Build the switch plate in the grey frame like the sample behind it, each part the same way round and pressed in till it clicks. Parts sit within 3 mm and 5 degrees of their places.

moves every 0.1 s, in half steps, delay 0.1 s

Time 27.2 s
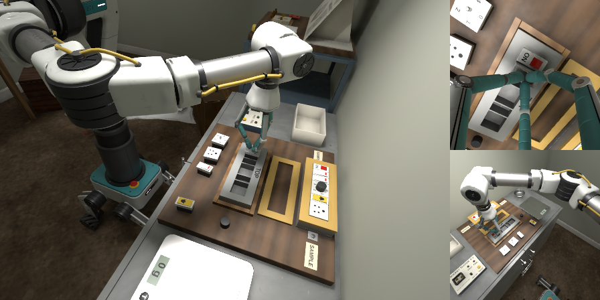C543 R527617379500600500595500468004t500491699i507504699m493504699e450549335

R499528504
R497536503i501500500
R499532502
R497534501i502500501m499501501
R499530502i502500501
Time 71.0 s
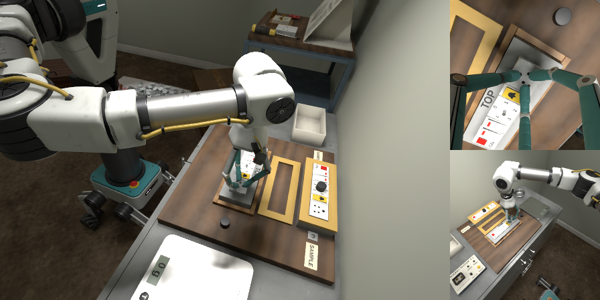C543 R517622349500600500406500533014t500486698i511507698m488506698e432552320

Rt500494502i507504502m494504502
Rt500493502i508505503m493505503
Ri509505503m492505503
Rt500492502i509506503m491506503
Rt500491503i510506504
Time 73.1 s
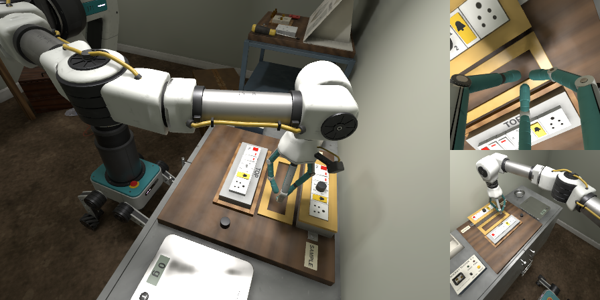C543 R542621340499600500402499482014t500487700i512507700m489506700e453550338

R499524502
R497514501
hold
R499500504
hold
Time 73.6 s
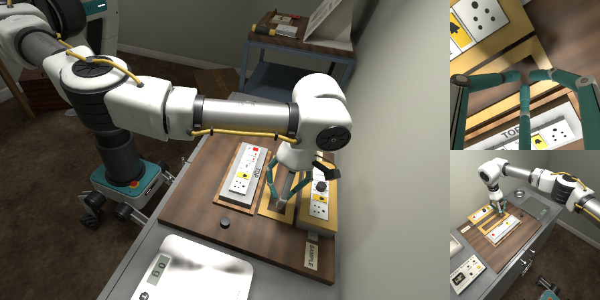C543 R542626340500600500402500481014t500487700i511507699m489506700e452552338

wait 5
R497508503
R497518503
R497526503499498502500
R496526501
R493520491
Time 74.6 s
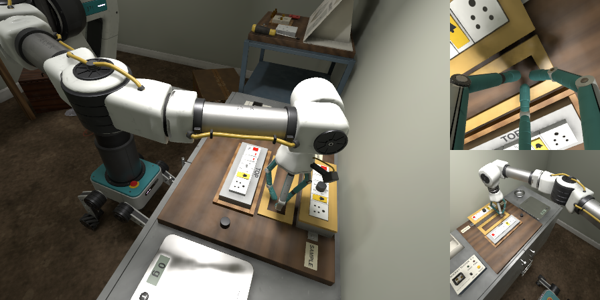C543 R542628340500600500402500481014t500487700i511507699m489506700e452553338

R487512476
R480504454
R476500438
R472500426i502501501
R469500421i503501501
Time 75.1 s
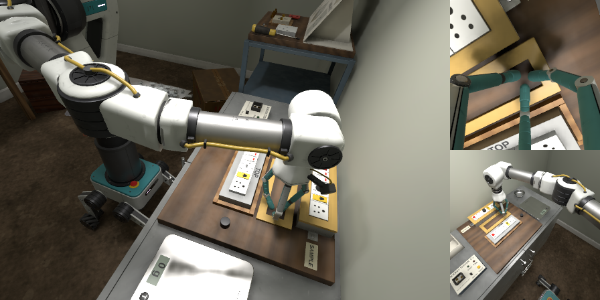C543 R540631334499600500402499480012t500487700i510506699m489506700e450555336

R471498423
R471498428i504502502
R477498440
R482498455i504503502
R489488477i504503502
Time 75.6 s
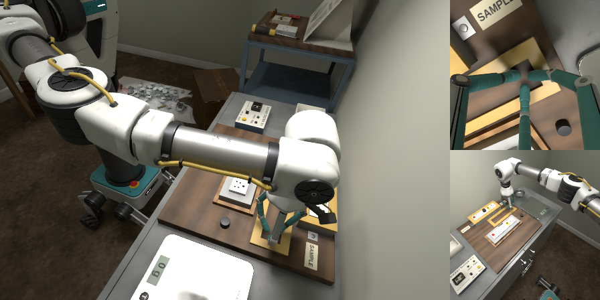C543 R535631318499600500402499480013t500487700i510506699m489506700e446554332

R494478493t500498500i506504502m498502500
R499478504t500492500i511506501m493504500
R500482506t500487500i510506499m489507500
Rt500484500i511506499m486508500
Rt500484500i512507499m485509500
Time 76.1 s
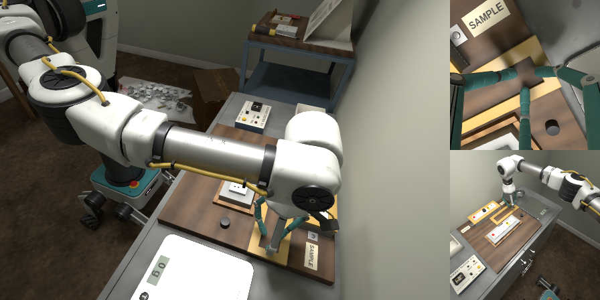C543 R534629315500600500402500480032t500478700i521512701m482510700e445553331

Rt500484500i514508500m485509500
Rt500484500i514508500m485508500
Rt500484500i515508500m485508500
Rt500484500i515508500m485508500
Rt500485500i513508500m487508500
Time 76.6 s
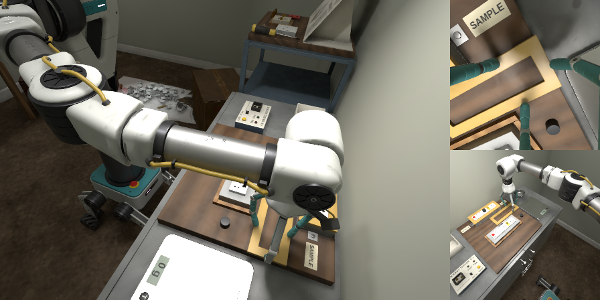C543 R534628315499600500402499480085t500450700i542524700m458524700e445553331

Ri508505499m492505499
hold
hold
hold
R498496506
hold
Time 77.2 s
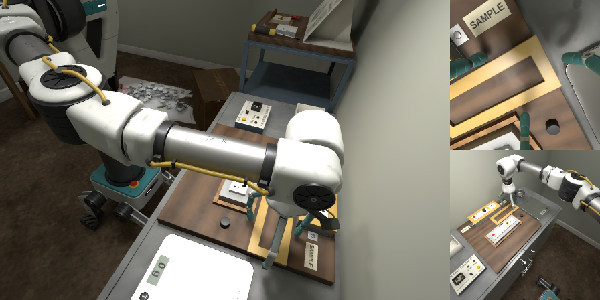C543 R534628315499600500402499480115t500436700i555532699m445532699e445553331

R499494508
hold
R499494508
hold
R500496506
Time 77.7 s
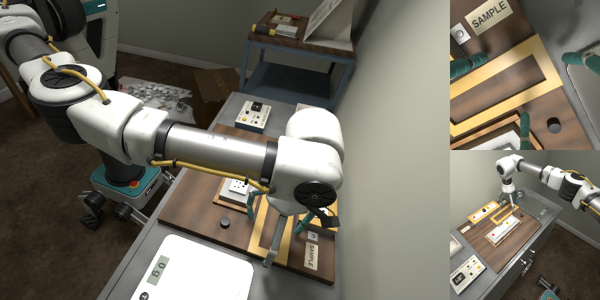C543 R534628316499600500402499480115t500436700i555532699m445532699e445553331

hold
hold
R498496506
hold
hold
hold
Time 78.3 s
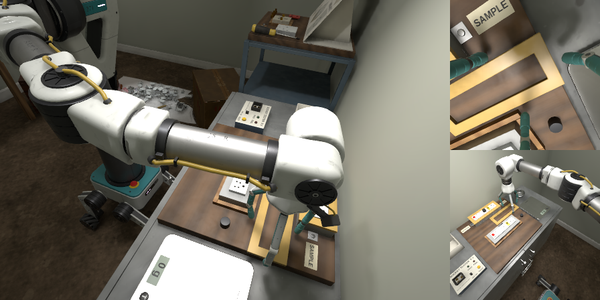C543 R534628317499600500402499480115t500436700i555532699m445532699e445553331

R499504502501502498500
R500512500
R498518499
R498516499
R499512502
R499508502
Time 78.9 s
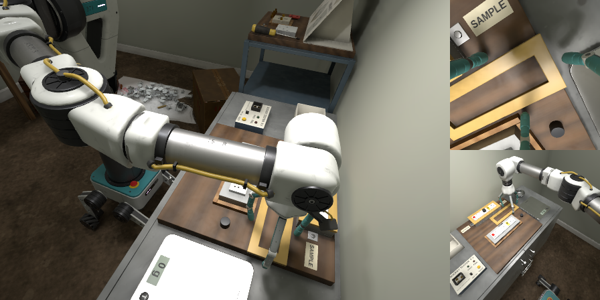C543 R534631316500600500402500481115t500436700i555532699m445532699e445554331

R499504504
hold
hold
Rt500505499i494497500m505497500
Rt500510499i490494500m510494500
Rt500512500i489494500m511494500
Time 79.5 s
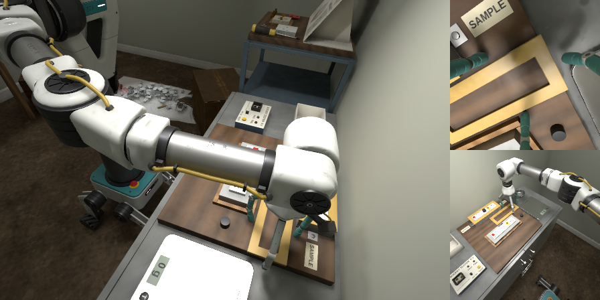C543 R534632316500600500402500481113t500437700i554531699m446531699e445555331

Rt500503500i497498500m504498500
Rt500506500i494496500m509494500
Rt500510500i488493500m514490500
Rt500512500i487493500m515489500
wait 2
R499482504i489493499
R497466503
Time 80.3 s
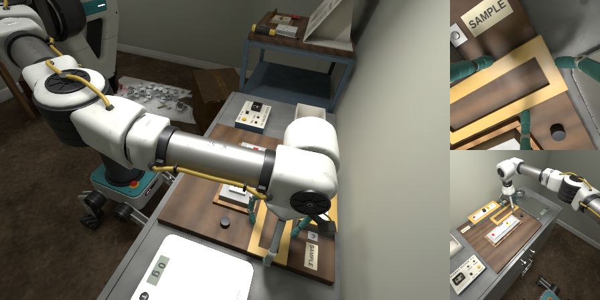C543 R534632316500600501402500481098t500444699i545527700m451529699e446555331

R498440506
R493424512501500503500
R482424536502500505500
R469436561504500506500
R459454583504500506500
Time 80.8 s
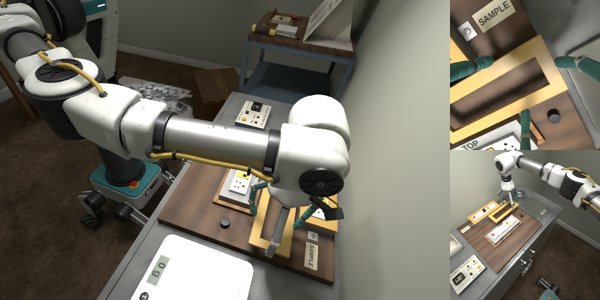C543 R534622318499600501402499481098t500444699i546526700m451529700e445550330

R453468594504500506500i488494499m514488499
R452480597504500508500
R451488599504500508500
R454496592505500508500
R459502583
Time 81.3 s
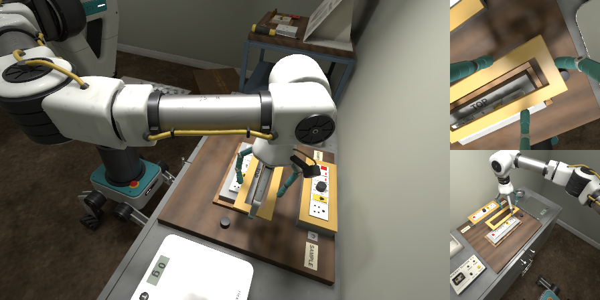C543 R524615336495600503402495481097t500444699i545527700m451528700e439549325

R468508563504500506500
R476512547
R485514529
R493516514
R497514508502500501500
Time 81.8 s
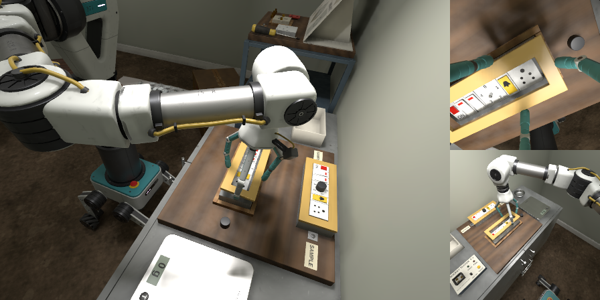C543 R518617349491600505402492481097t500444699i545527700m451528700e437551324

R499512504
hold
R499502502i490493499
hold
hold
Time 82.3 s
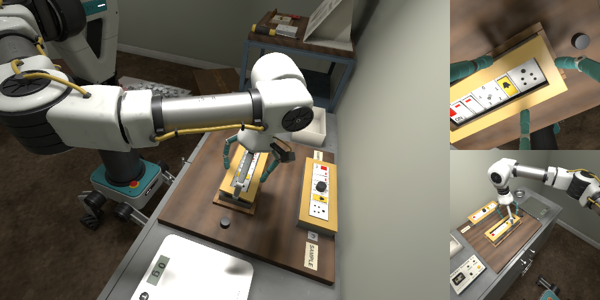C543 R518620349491599506402492481097t500444699i545526699m451528700e437552324

hold
R499502502
R499506502502498501500
R499510502
R499508504
R496504505
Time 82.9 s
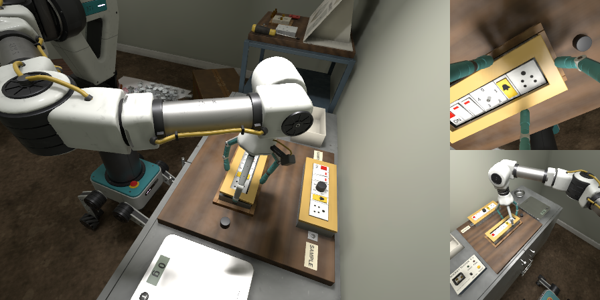C543 R518622349491599506402492480097t500444699i545526699m451528700e437553324

R495500509498500499500
R494498511497500497500
R493498512496500494500
R493500508493500489500t499512500i491494500m515488499
R493502508490500486500
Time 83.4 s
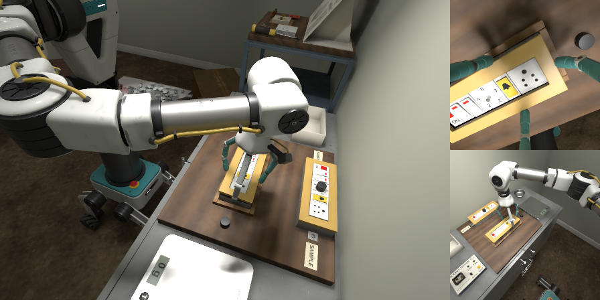C543 R517622350493600505402494480098t500444699i545526699m451528700e437553324

R494502504492500486500
R497502503495500492500
R499504502
hold
R499502502
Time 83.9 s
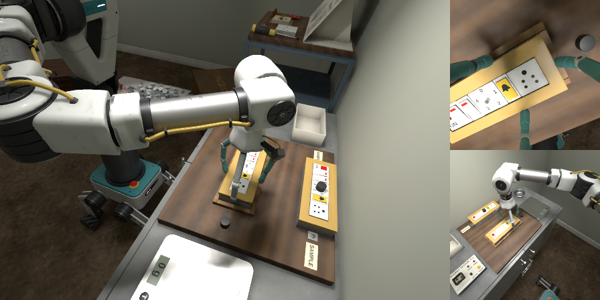C543 R517623350499600500402499481098t500444699i546526700m451528700e433554321

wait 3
Rt499508499i493496499m510491499
Rt500503500i498499500m503497500
Rt500499500i501500500m499500500
Rt500499500i501501500m499501500
Rt500498500i502501500m499501500
Rt500498500i502501500m498501500
Rt500496500i503502500m497501500
Rt500498500i504502500
Ri504502500m499500500
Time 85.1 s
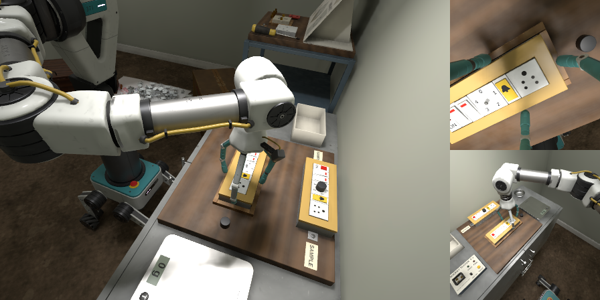C543 R517624350499600500402499480106t500439699i549528700m448530700e433554321

hold
R497494501
R497478501500494500500
R499464504500488500500t500503500i498499500m502499500
R504462512498482499500t500509500i493496500m507496500
